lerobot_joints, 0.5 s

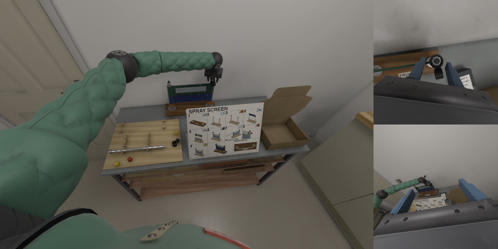R joints 31 64 34 125 -88 87 17, 538 -537 1615, 86 41 -31, 39 -91 -13, 110. L joints 86 13 -99 65 66 -60 -125, 1048 -51 1071, 49 -5 -87, -11 -99 0, 50. Torso joints 844. Base. Head 8 48. Camera 143 4 1601, 66 10 -75, 14 -99 -1
{"right_j1.pos": 31.0, "right_j2.pos": 63.6, "right_j3.pos": 34.4, "right_j4.pos": 125.0, "right_j5.pos": -88.1, "right_j6.pos": 87.2, "right_j7.pos": 17.3, "right_grip.pos": 100, "left_j1.pos": 86.3, "left_j2.pos": 13.2, "left_j3.pos": -99.3, "left_j4.pos": 65.1, "left_j5.pos": 66.5, "left_j6.pos": -59.7, "left_j7.pos": -125.1, "left_grip.pos": 45, "t1.pos": 844.1, "forward.pos": 0.0, "left.pos": 0.0, "turn_left.pos": 0.0, "pan.pos": 8.1, "tilt.pos": 48.0}

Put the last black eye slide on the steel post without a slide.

{"right_j1.pos": 30.8, "right_j2.pos": 63.3, "right_j3.pos": 34.5, "right_j4.pos": 125.2, "right_j5.pos": -88.3, "right_j6.pos": 87.2, "right_j7.pos": 17.2, "right_grip.pos": 100, "left_j1.pos": 89.1, "left_j2.pos": 22.1, "left_j3.pos": -98.8, "left_j4.pos": 81.9, "left_j5.pos": 67.0, "left_j6.pos": -69.1, "left_j7.pos": -107.9, "left_grip.pos": 70, "t1.pos": 846.0, "forward.pos": 0.0, "left.pos": 0.0, "turn_left.pos": 0.0, "pan.pos": 7.9, "tilt.pos": 48.0}
